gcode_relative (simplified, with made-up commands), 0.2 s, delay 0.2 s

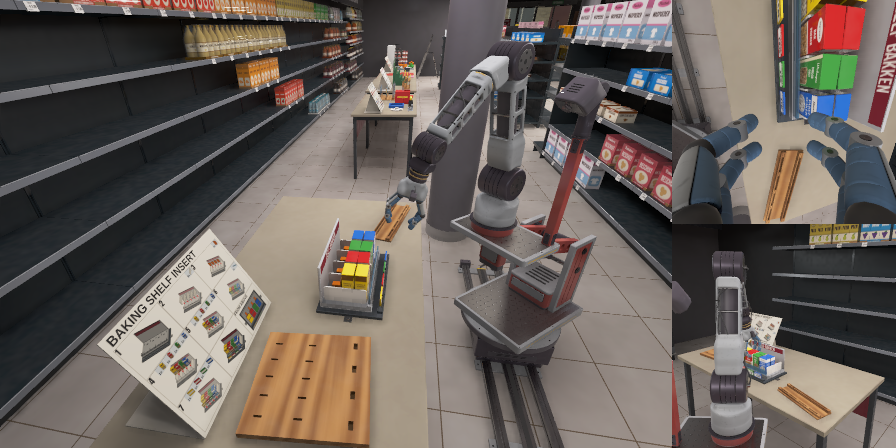R 759 -11 196, 22 -17 -96, 74 -62 27, 55, tips 18 -36 147, 18 35 147, -18 35 147, -18 -35 147. Base. Camera 1408 766 747, -41 -77 -49, -87 48 -4

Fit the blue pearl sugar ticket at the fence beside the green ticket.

G91 G1 X-3.5 Y1.7 Z9.3 A0.5 B0.6 C-0.5 S64.5
